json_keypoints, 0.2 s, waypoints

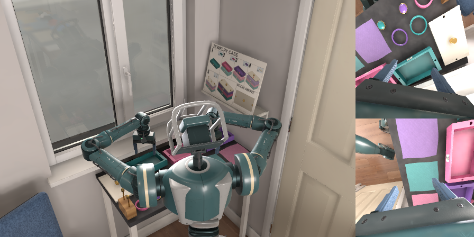R 424 -153 172, 0 1 -100, 86 50 0, 88. L 437 206 177, 0 0 -100, 25 97 0, 88. Base. Camera -979 203 1240, 85 -11 -52, -14 -99 -2
{"right": {"points": [424.0, -153.9, 291.9, 377.1, -180.3, 171.7, 470.8, -125.9, 172.0]}, "left": {"points": [436.9, 205.3, 296.8, 450.5, 258.2, 177.1, 423.2, 153.5, 176.6]}, "base": [0.0, 0.0, 0.000]}

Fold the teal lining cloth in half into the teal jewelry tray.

{"right": {"points": [431.8, -161.8, 285.9, 382.0, -171.5, 165.7, 482.1, -150.4, 166.1]}, "left": {"points": [437.0, 185.4, 292.9, 453.5, 234.4, 173.2, 420.3, 137.7, 172.7]}, "base": [-0.6, -0.2, 0.000]}
